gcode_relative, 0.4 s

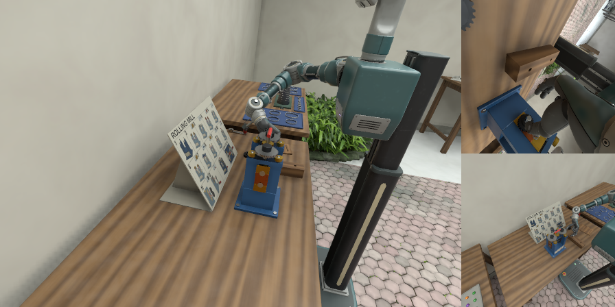R 325 -16 872, -2 95 -31, -90 -16 -42, 58, tips 15 10 124, 24 84 125, 6 84 125, -10 40 65, -21 39 59. Base. Camera 306 910 1362, 15 -86 -49, -97 -22 8

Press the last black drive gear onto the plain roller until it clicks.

G91 G1 X40.4 Y-76.3 Z-13.1 A-37.8 B-1.4 C3.0 S58.5
